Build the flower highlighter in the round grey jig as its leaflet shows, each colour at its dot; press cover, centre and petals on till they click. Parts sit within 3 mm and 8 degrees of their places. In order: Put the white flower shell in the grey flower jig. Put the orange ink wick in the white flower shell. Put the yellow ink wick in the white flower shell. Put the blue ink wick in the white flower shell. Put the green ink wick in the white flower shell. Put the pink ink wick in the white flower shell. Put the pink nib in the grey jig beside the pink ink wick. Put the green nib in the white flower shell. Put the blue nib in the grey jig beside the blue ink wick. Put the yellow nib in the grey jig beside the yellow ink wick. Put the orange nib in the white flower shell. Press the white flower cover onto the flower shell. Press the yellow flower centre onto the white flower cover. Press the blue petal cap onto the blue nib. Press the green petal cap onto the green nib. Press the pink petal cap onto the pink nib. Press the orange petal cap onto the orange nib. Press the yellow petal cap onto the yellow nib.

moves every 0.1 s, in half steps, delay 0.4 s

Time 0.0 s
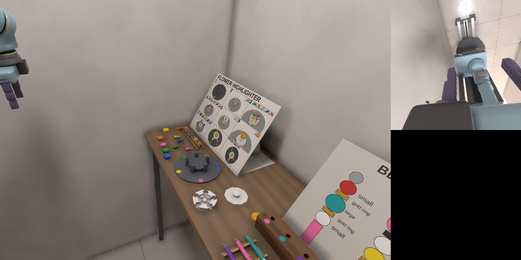C531 R373573407501600500543500410072e321556355

hold
B504500500
B513500500
B525500500
B537500500
B547500499
B554500499
B559500499
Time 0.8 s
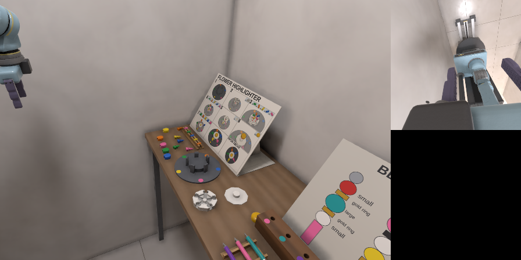C531 R376572409501600500543500410072e323556355

B560500500
B559500500
B554500499
B548500499
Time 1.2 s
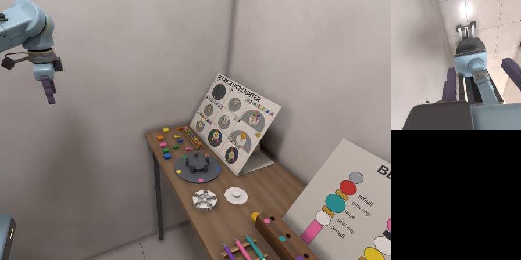C531 R399573419501600500543500410072e347556366

B537500500
B526500500
B515500500
hold
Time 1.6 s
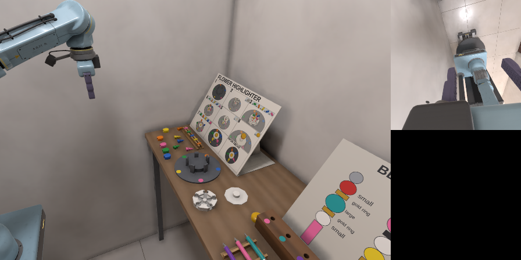C531 R422573429500600500542500409072e370556377

hold
hold
hold
hold
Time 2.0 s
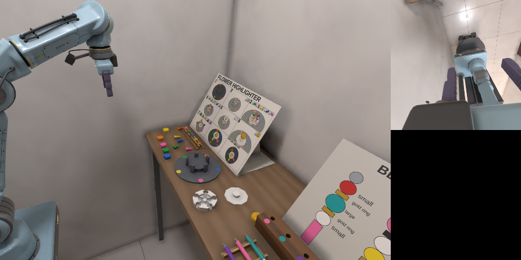C531 R429573433500600500543500409072e377556380

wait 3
Re496488496
R500502500e492480495
Re491476493
Re493476492
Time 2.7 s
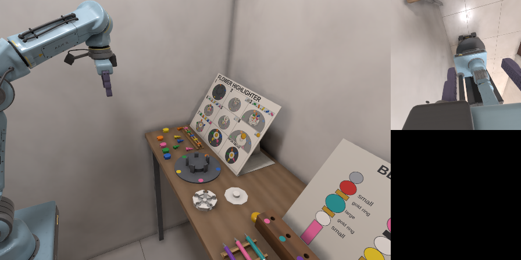C531 R428573432501600500543500409072e376556380

Re491472493
Re490470495
Re489466493
Re491462493
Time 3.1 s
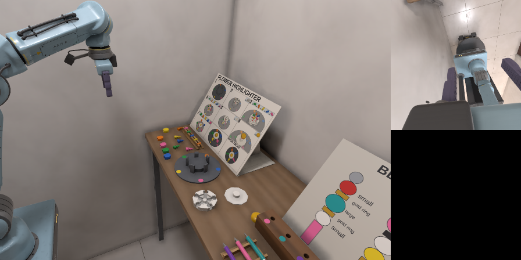C531 R428573432501600500543499410072e375552379

Re491460493
Re492460495
Re492458495
Re492458495
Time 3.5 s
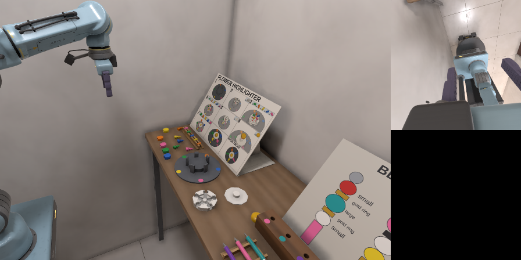C531 R428573432501600500543500410072e373543377

Re494458496
Re496458496
Re496458498
Re498458498
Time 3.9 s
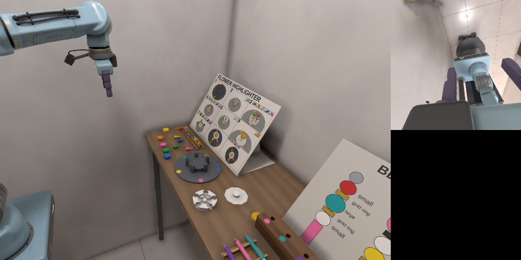C531 R428573432501600500543500410072e372536376

Re498460498
Re500460500
Re500460500
Re502460500
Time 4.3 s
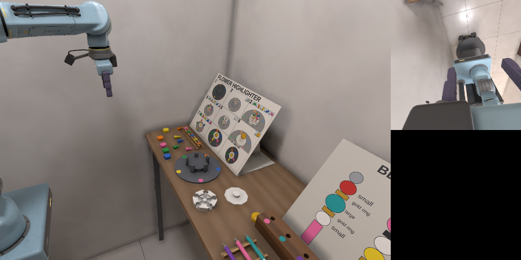C531 R428573432501600500543500410072e371525375

Re502460500
Re502460502
Re504460502
Re506460502
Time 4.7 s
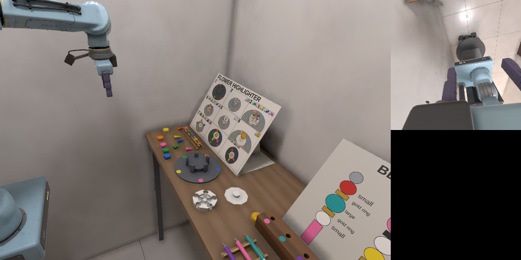C531 R428573432501600500543500410072e371518375

Re504464502
R500498500e504470502
Re504476502
Re502482502
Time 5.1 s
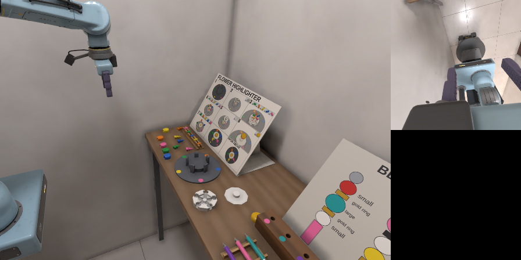C531 R428573432501600500543500410072e372507376

Re502486502
R500498500
Re500490500
hold
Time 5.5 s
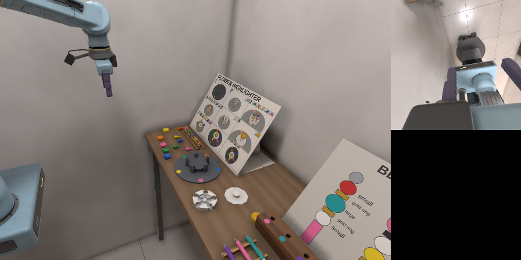C531 R428573432500600500543500410072e373502377

hold
hold
R500498500
hold
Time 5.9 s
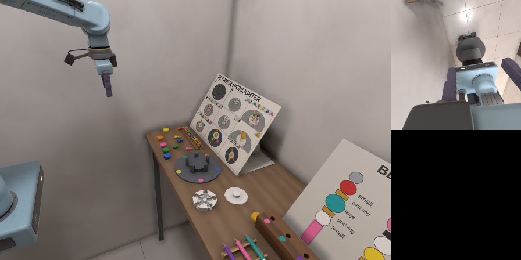C531 R428573432501600500543500410072e373500377

hold
R508500493500504500500
R521500486500510500500
R548504468500520500500
R571514453500530500460
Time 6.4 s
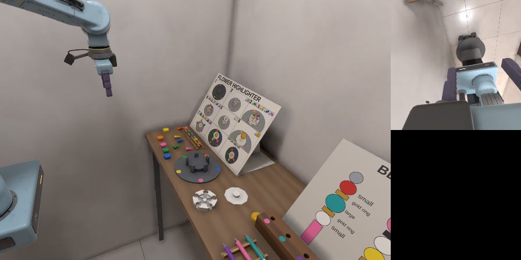C531 R428573432501600500543500410072e373500377

R586540444500536500460
R590566441500538500460
R594586437500540500464
R594594435500540500500
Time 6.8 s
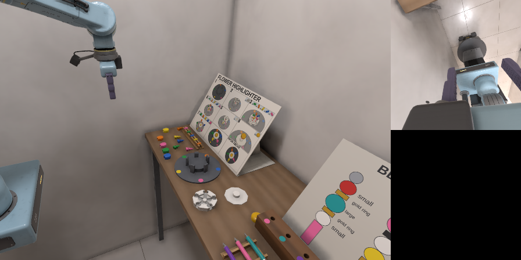C531 R436573427501600500532500405072e375500377

R594598437500540500500
R594598439500540498500
R592596439500540498500
R592600437500540500500
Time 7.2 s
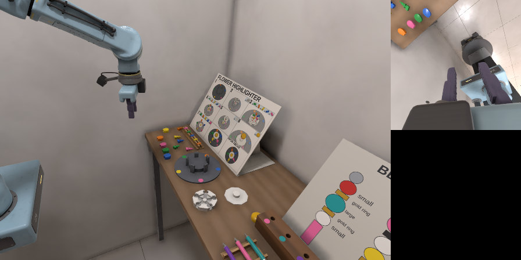C531 R459592413500600500499500400027e393507378

R596600437500540500500
R594598439500540498500
R592598439500540498500
R590596439500538498500
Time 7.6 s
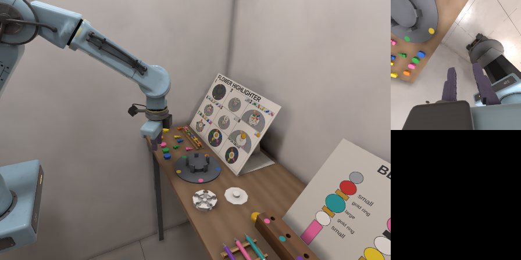C531 R477611401500600500473500404027e408515379

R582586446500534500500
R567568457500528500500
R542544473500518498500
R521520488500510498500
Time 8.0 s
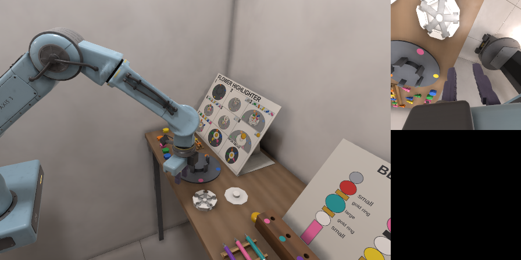C531 R500635385500600500442500418027e433539377

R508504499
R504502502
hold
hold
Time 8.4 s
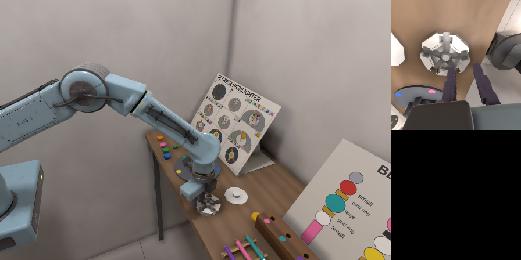C531 R510645379499600500431499428027e441551375

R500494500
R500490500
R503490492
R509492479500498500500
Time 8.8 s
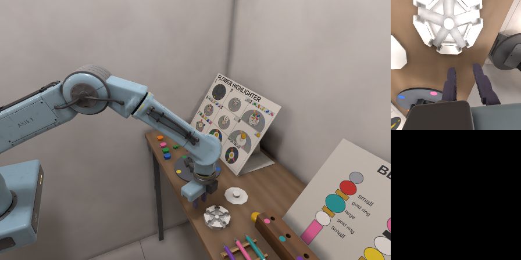C531 R510646379500600500430500428027e442552375

R517496459500496500500
R524500442500494500500
R528502438500494500500
R524502448
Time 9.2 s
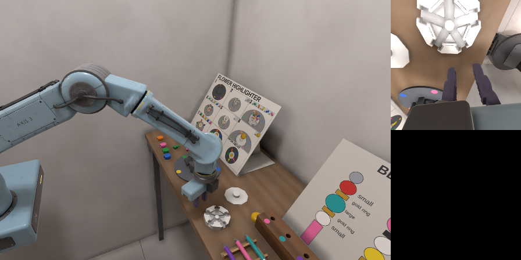C531 R511644377500600500430500428027e441551375

R516502467500498500500
R507502481
hold
hold
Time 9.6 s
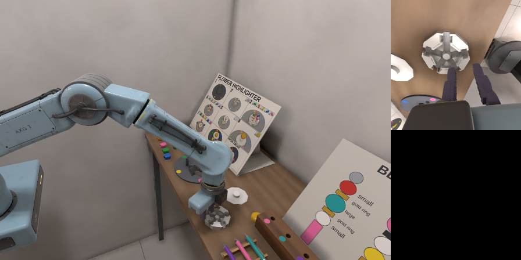C531 R516644366500600500433500425027e444555368

hold
R502504500
R502510500
R500514500
R500512500
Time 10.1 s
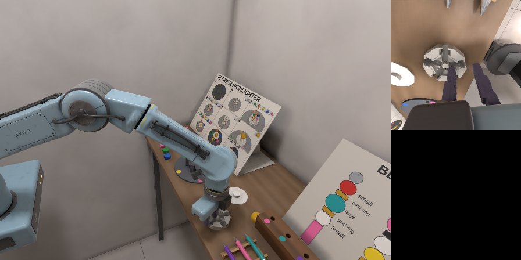C531 R518644362500600500434499425027e445557365

R500512500
R500512500
R498510498
R498506498500498500487
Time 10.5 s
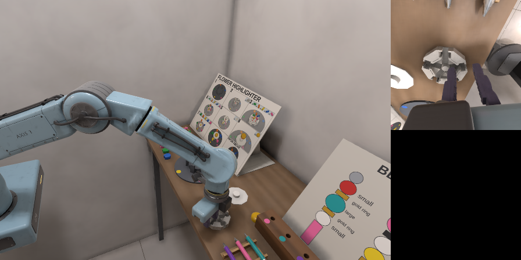C531 R518646362500600500434499425027e445559365

hold
hold
hold
R500500500500500500495
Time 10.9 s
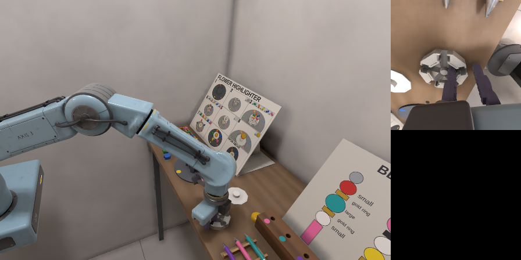C531 R518649362500600500434499425027e446560365

hold
hold
R500492500
R500482502e494488494
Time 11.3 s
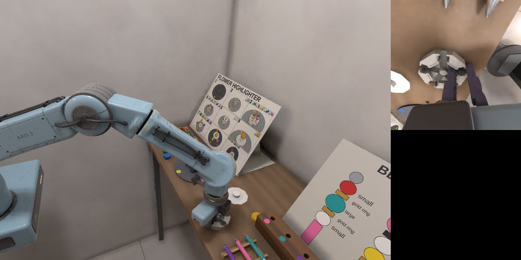C531 R518649362500600500434499425017e446560365

R499464514500494500500
R496452532500488500500
R491452565500476500500
R486464587500464500500
R483480601500458500500
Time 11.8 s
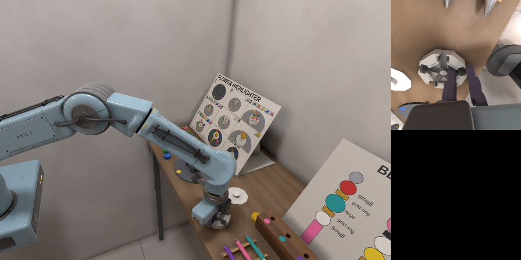C531 R518646362500600499435499424017e445557364

R484492605500456500500
R484498607500458500500
R484500605500458500500
R484500607500456500500
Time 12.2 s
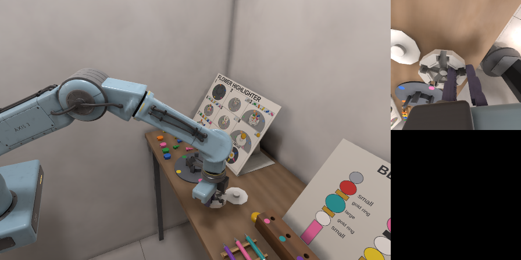C531 R516637375500600500449500414017e442552370

R483500603500458500500
R486500591500464500500
R489500573500470500500
R493502547500480500500
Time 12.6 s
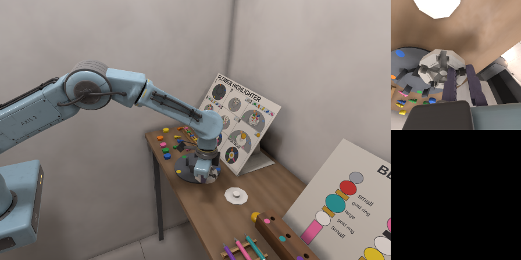C531 R511636401500600499484499401017e440552384

R496500522502490500500
R499498508
hold
R500500500
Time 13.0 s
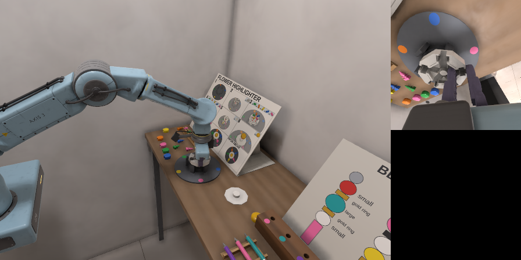C531 R509636418500600499508499400017e439554391

hold
hold
hold
R500506498498500500500
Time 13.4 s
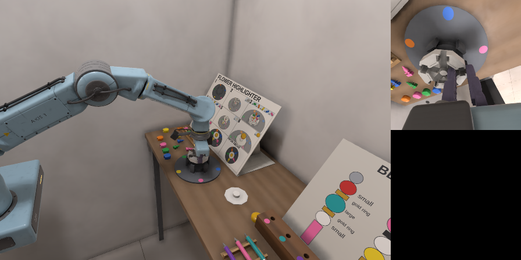C531 R508636422500600500513500401017e439554392

R500512498
R500514498
R500516498
R500516500
R500518500
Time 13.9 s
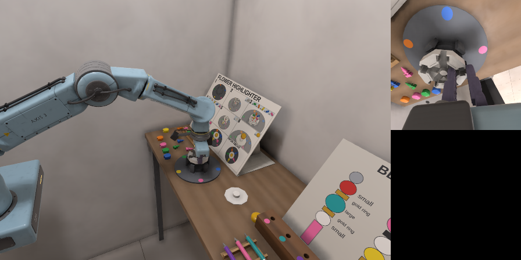C531 R508637421500600499513499401017e439555392

R500516500
R500512500
R500508500
R500506500
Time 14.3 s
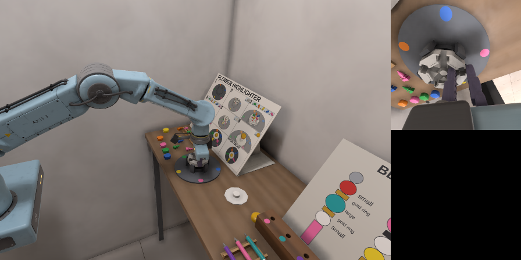C531 R508641421500600499513499401017e440557392

hold
hold
hold
R500502500498500500510
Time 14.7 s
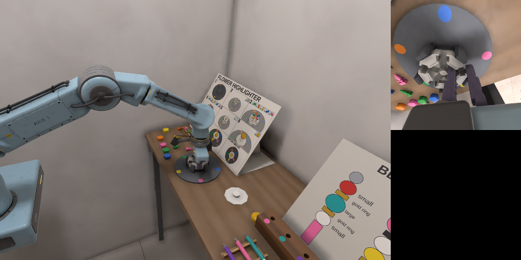C531 R508643421500600499513499401017e440558392

R500502500498500500505
hold
hold
hold
R500500500
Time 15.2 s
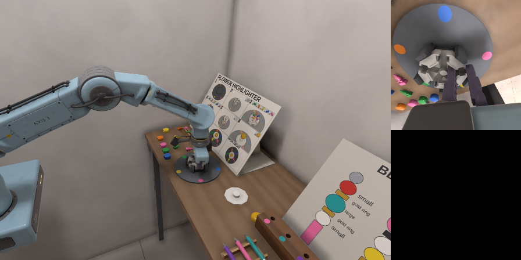C531 R508643421500600499513499401020e440558393

R500496502
R500488502
R500480502500496500500
R501478510500486500500
R499480520502470500500
R499488540502444498500
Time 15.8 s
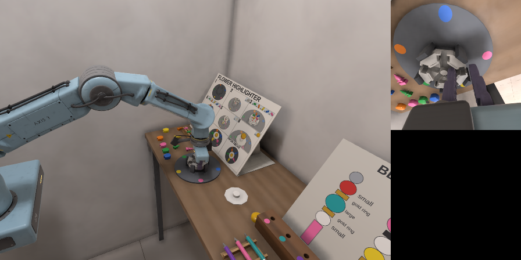C531 R508643421500600498513498401022e440558393

R500494554502422496504
R499500564500408496500
R499500566500404494500
R499502568500404494500
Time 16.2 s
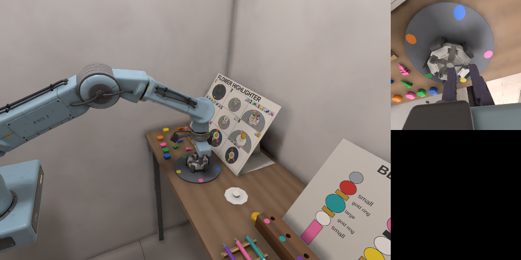C531 R508638424501600499530499405022e439557393

R501502566500406494500
R499502564498406494500
R498504562497408492500
R500512556497418492500
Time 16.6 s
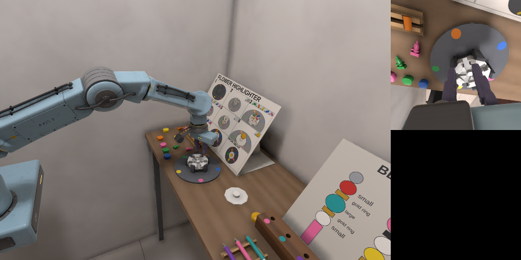C531 R508638441505600501589496454026e440562399

R499520546496434494500
R500520530498456496500
R501512516500478498500
R502504504
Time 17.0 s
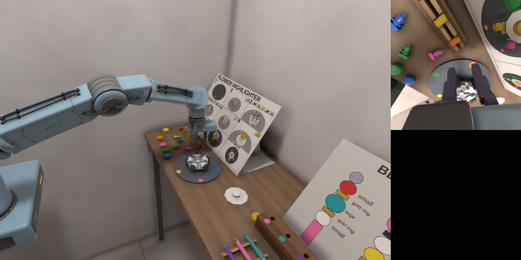C531 R508639454508600503597491521026e440570405

R500502502500498500500
hold
R500500498
hold
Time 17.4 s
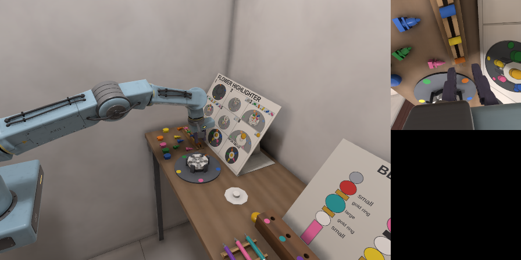C531 R508642458509599504590490542026e439574408

hold
R500504500500504500500
R500508500500506500500
R500510500
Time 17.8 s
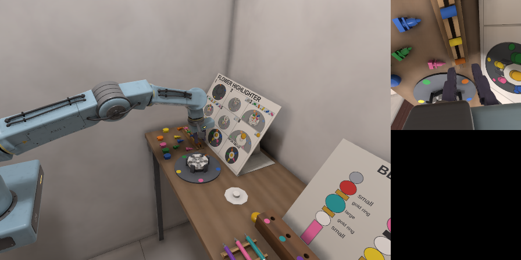C531 R508642458509600504590490542026e439575408

R500510500
R498510500
R500508500
R502506500
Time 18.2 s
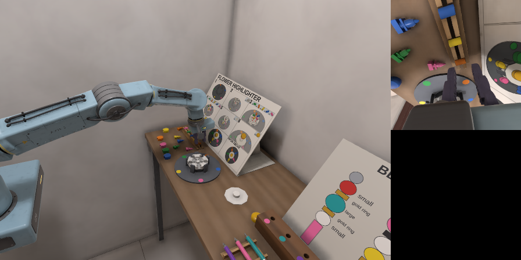C531 R508643458509599503591490540026e440575408

R502504502502500500490
R502502502
R502500500500500500500
hold
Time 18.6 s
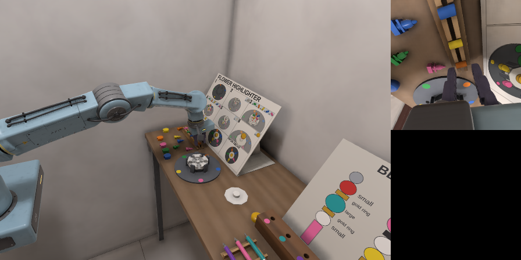C531 R508645458509599503591490540026e440576408

hold
R500492498500500500497
R500482496
R501464486496492494500
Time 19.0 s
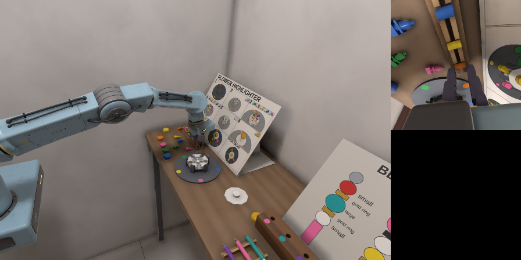C531 R508645459509599504591490540018e440577408

R502452472489482489500
R502456448479470481500e488424469
R503472424468456474500
R504486414462450473500
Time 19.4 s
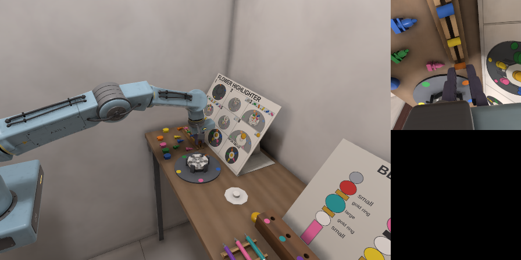C531 R508641457511599503590489542018e439573407

R504496412460452475500
R504506421461458481500
R503512436467466484500
R501514462477478490500
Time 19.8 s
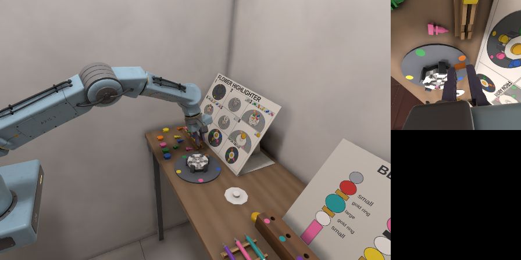C531 R509635442530595488571487569018e436555401

R501510480488490495500
R499506492
R500502498
R500500500500500500500
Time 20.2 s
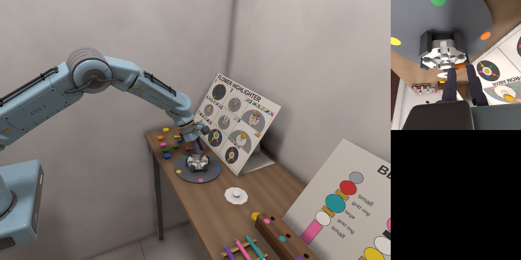C531 R509636429545586476550497586018e432549400

hold
hold
R500504502
R500508504
R500512504
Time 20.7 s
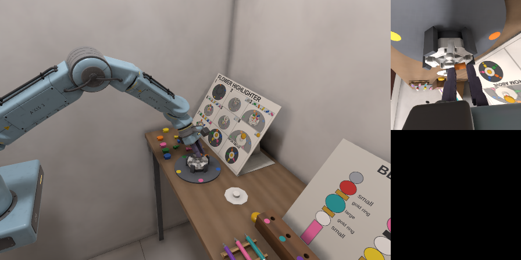C531 R510638427547585475548500588018e432548401

R500512502
R500512500
R500510500
R500508500
R500506500500500500503
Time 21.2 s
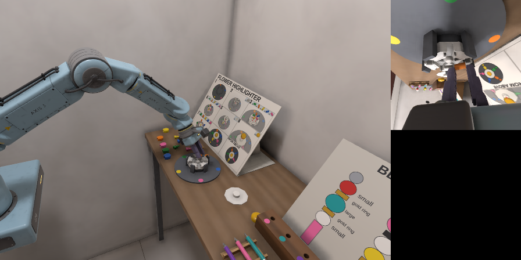C531 R510639428547585475548500588018e432549401

hold
hold
hold
hold
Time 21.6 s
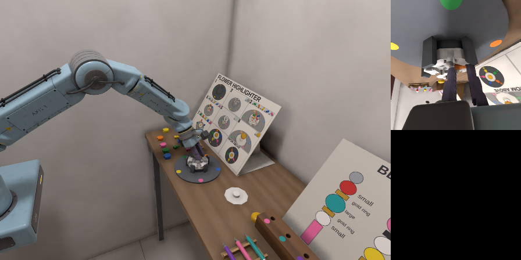C531 R510641428547585475548500588018e433551402

hold
R500498498
hold
R500498500
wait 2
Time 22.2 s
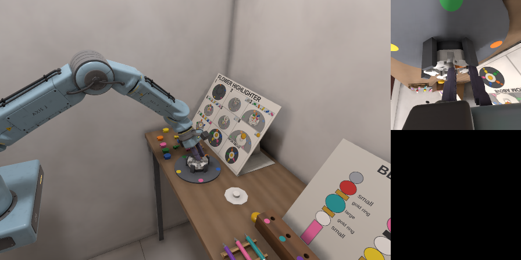C531 R510642428547585475548500588021e433551402

hold
R500500498
R500500496
hold
R500502500
hold
R500502500
